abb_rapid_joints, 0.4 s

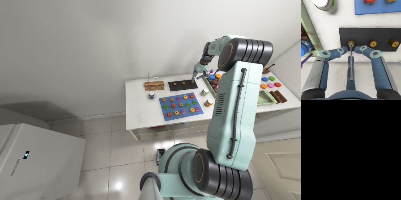R joints 14 53 68 1 55 -84, 612 -158 98, 1 0 -100, 37 93 0, 21, tips 0 -18 146, 16 10 147, -16 9 147. Torso joints 317. Base. Camera 35 211 731, 49 0 -87, 1 -100 0
MoveAbsJ [14.4,52.6,68.2,1.3,54.6,-83.6], vmax, fine, tool0;
g_MoveTo 21.4;
Set_thumb [0.0,-18.4,146.1];
Set_index [16.4,9.8,146.9];
Set_middle [-16.1,9.3,146.6];
Set_torso [316.5];
Set_base [0.0,0.0,0.0];

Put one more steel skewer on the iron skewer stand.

MoveAbsJ [14.4,49.5,68.2,1.3,57.7,-83.6], vmax, fine, tool0;
g_MoveTo 21.6;
Set_thumb [0.0,-18.5,146.1];
Set_index [17.1,10.1,147.0];
Set_middle [-16.1,9.5,146.6];
